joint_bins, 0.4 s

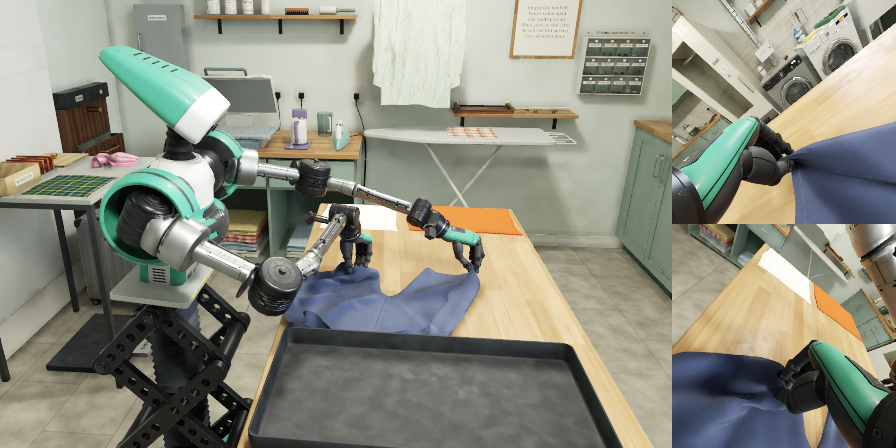R joints 67 9 -73 89 63 -64 -3, 426 171 195, 1 0 -100, 23 97 0, 0, tips 15 34 124, 22 48 125, 2 46 125, -12 47 122, -27 49 110. L joints 80 26 -86 49 46 -33 45, 768 211 189, 30 1 -95, -95 1 -30, 0, tips 16 -39 124, 24 -54 127, 4 -50 126, -12 -47 122, -28 -49 110. Torso joints 284. Base. Camera 518 -1240 879, -9 93 -37, 100 9 0

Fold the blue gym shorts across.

134 111 124 123 123 125 143 0 128 128 128 128 128 128 128 128 128 128 128 128 128 128 128 127 135 129 132 136 127 120 0 128 128 128 128 128 128 128 128 128 128 128 128 128 128 128 128 128 128 128
